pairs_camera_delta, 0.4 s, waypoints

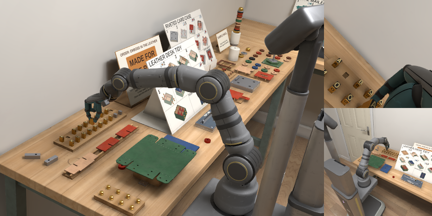R -249 37 1602, -13 87 47, -84 -35 41, 3, tips 13 27 104, 13 49 105, 6 37 54. Base. Camera 887, 12 -88 -46

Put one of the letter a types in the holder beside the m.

position x=+118 y=-17 z=+13 rotation rx=+0.7 ry=+0.4 rz=-0.6 grip=-3 thumb thumb_x=+1 thumb_y=+11 thumb_z=-3 index index_x=+2 index_y=-10 index_z=-4 middle middle_x=+0 middle_y=+1 middle_z=-1 | base forward=+0 left=+0 turn_left=+0.0
